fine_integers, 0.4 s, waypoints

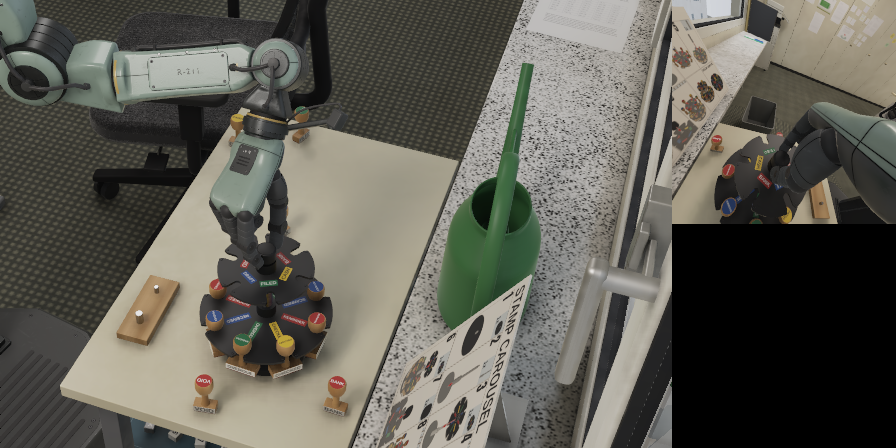R 606 82 938, 21 -2 -98, -12 -99 0, 14, tips 19 33 149, 21 78 151, 8 54 75, -13 52 67. Camera 1156 -827 2032, -31 64 -70, 88 47 4
60552,8161,93833,31106,-1890,3280,1426,1923,3261,14863,2065,7776,15069,813,5418,7541,-1346,5186,6718

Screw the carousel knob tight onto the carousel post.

60660,8188,93895,31346,2552,3300,1693,1909,3059,14869,2050,8001,15065,810,5328,7632,-1341,5093,6801
